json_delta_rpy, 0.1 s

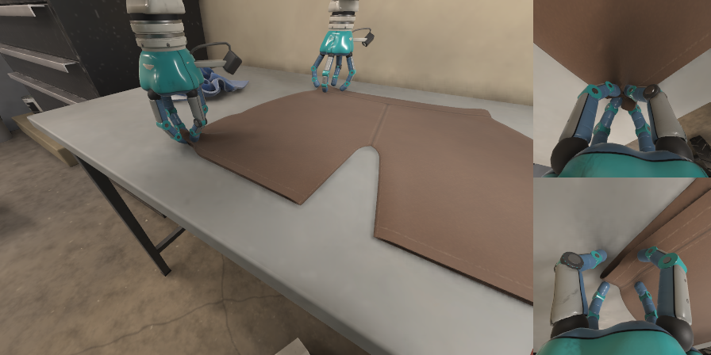R 599 -494 817, -3 2 -100, -48 88 3, 59, tips 0 -36 123, 36 0 123, 0 37 124, -37 0 123. L 489 -71 815, 0 0 -100, -89 -46 0, 4, tips 0 11 122, 11 0 121, 0 -6 123, -10 0 123. Base. Head -29 40. Camera 152 -41 978, 67 -37 -64, -48 -88 0

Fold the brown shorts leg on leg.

{"right": {"position": {"x": 0.3, "y": 0.3, "z": -2.2}}, "left": {"grip": 0.00}}
